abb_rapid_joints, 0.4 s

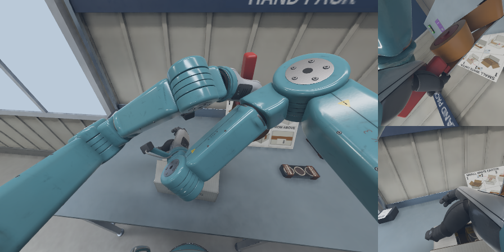R joints 107 -1 -118 121 30 -93 -172, 429 81 272, 50 62 -61, 82 -57 9, 80, tips 15 -1 124, 21 94 126, 4 94 125. L joints 75 2 -58 112 27 -68 -52, 472 -148 473, 96 -24 -11, 26 94 21, 0, tips 45 -69 100, 19 -31 88, 6 -30 78. Torso joints 406. Base. Head 0 42. Camera 121 -1 620, 74 0 -67, 0 -100 0
T_ROB_R: MoveAbsJ [107.2,-1.5,-118.0,121.3,29.7,-92.8,-172.5], vmax, fine, tool0;
T_ROB_R: g_MoveTo 79.7;
T_ROB_R: Set_thumb [15.1,-0.6,124.4];
T_ROB_R: Set_index [21.2,93.7,125.6];
T_ROB_R: Set_middle [4.2,94.4,125.1];
T_ROB_L: MoveAbsJ [75.3,1.8,-58.4,111.7,26.9,-67.9,-52.0], vmax, fine, tool0;
T_ROB_L: g_MoveTo 0.0;
T_ROB_L: Set_thumb [45.1,-69.3,99.7];
T_ROB_L: Set_index [18.9,-31.1,88.0];
T_ROB_L: Set_middle [6.2,-30.4,77.6];
Set_torso [406.1];
Set_base [0.0,0.0,0.0];
Set_head [0.0,42.0];

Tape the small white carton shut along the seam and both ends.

T_ROB_R: MoveAbsJ [107.1,-1.7,-117.9,121.0,29.8,-92.7,-172.6], vmax, fine, tool0;
T_ROB_R: g_MoveTo 80.3;
T_ROB_R: Set_thumb [15.1,-1.2,124.1];
T_ROB_R: Set_index [21.1,93.8,125.4];
T_ROB_R: Set_middle [4.1,93.7,125.1];
T_ROB_L: MoveAbsJ [75.3,2.0,-58.1,111.6,27.5,-67.8,-52.0], vmax, fine, tool0;
T_ROB_L: Set_thumb [39.8,-82.9,83.2];
T_ROB_L: Set_index [18.7,-29.9,86.8];
T_ROB_L: Set_middle [6.2,-31.5,68.9];
Set_base [-11.1,0.3,-5.5];
